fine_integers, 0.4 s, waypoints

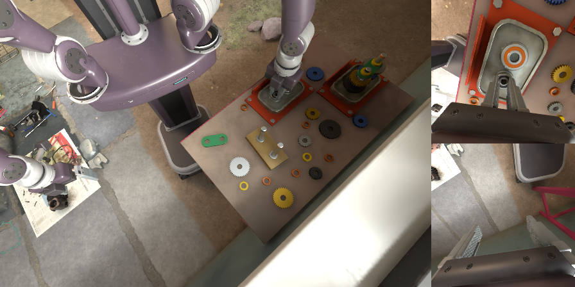R 282 -364 860, 0 0 -100, 0 100 0, 94. L 281 353 866, 0 0 -100, 90 43 0, 19. Base. Camera 567 42 1453, -34 7 -94, 42 91 -8
28211,-36417,86015,4,31414,64,9400,28074,35292,86643,16705,26605,45,1924,0,0,0

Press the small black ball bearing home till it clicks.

28390,-36225,86108,-1,31427,16,9400,28085,35344,86598,16679,26583,53,1918,5,-1,0
